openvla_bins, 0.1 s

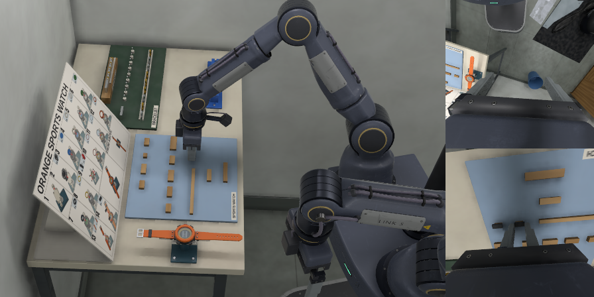R -85 11 1785, -6 66 75, -1 75 -66, 22. L 147 224 1230, -6 66 75, 25 74 -63, 110. Base. Camera 1384, 6 -66 -75

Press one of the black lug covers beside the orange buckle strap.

128 128 128 128 128 128 36 128 128 128 128 128 128 255 128 128 128
